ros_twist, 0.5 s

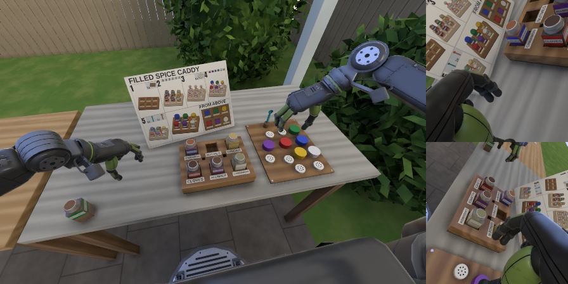R 411 -331 210, -1 0 -100, 18 98 0, 61, tips 15 9 125, 23 84 126, 6 85 125, -10 41 66, -22 39 60. L 419 200 118, -1 2 -100, -78 63 2, 65, tips 15 -7 125, 24 -87 126, 6 -87 126, -10 -40 66, -21 -39 59. Base. Head -11 50. Camera 98 -15 572, 63 -12 -77, -19 -98 0

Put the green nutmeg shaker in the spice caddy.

right_twist: {linear: {x: 0.000, y: 0.001, z: 0.000}, angular: {x: 0.00, y: 0.00, z: 0.00}}
right_gripper: {position: 0.061}
right_thumb: {thumb_x: 0.000, thumb_y: 0.000, thumb_z: 0.000}
right_index: {index_x: 0.000, index_y: 0.000, index_z: 0.000}
right_middle: {middle_x: 0.000, middle_y: 0.000, middle_z: 0.000}
right_ring: {ring_x: 0.000, ring_y: 0.000, ring_z: 0.000}
right_little: {little_x: 0.000, little_y: 0.000, little_z: 0.000}
left_twist: {linear: {x: -0.092, y: 0.207, z: -0.010}, angular: {x: -0.02, y: -0.01, z: -0.69}}
left_gripper: {position: 0.065}
left_thumb: {thumb_x: 0.000, thumb_y: 0.000, thumb_z: 0.000}
left_index: {index_x: 0.000, index_y: 0.000, index_z: 0.000}
left_middle: {middle_x: 0.000, middle_y: 0.000, middle_z: 0.000}
left_ring: {ring_x: 0.000, ring_y: 0.000, ring_z: 0.000}
left_little: {little_x: 0.000, little_y: 0.000, little_z: 0.000}
cmd_vel: {linear: {x: 0.000, y: 0.000}, angular: {z: 0.000}}
head: {pan: 0.00, tilt: 0.00}
